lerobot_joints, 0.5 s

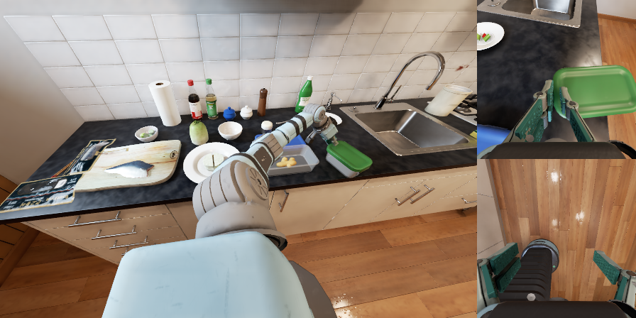R joints 70 0 45 0 -115 0, 553 -212 101, 0 0 -100, 0 -100 0, 120. L joints 39 53 58 55 -64 -15, 538 582 92, 70 8 -71, 18 -98 7, 11. Torso joints 374. Camera 32 80 547, 10 70 -71, 99 -14 0
{"right_j1.pos": 69.7, "right_j2.pos": 0.0, "right_j3.pos": 45.3, "right_j4.pos": 0.0, "right_j5.pos": -115.0, "right_j6.pos": 0.0, "right_grip.pos": 100, "left_j1.pos": 38.6, "left_j2.pos": 52.6, "left_j3.pos": 58.0, "left_j4.pos": 55.4, "left_j5.pos": -64.0, "left_j6.pos": -15.5, "left_grip.pos": 9, "t1.pos": 374.2}

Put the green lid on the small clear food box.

{"right_j1.pos": 69.7, "right_j2.pos": 0.0, "right_j3.pos": 45.2, "right_j4.pos": 0.0, "right_j5.pos": -115.0, "right_j6.pos": 0.0, "right_grip.pos": 100, "left_j1.pos": 48.3, "left_j2.pos": 49.0, "left_j3.pos": 47.7, "left_j4.pos": 49.3, "left_j5.pos": -68.3, "left_j6.pos": -21.0, "left_grip.pos": 0, "t1.pos": 374.2}
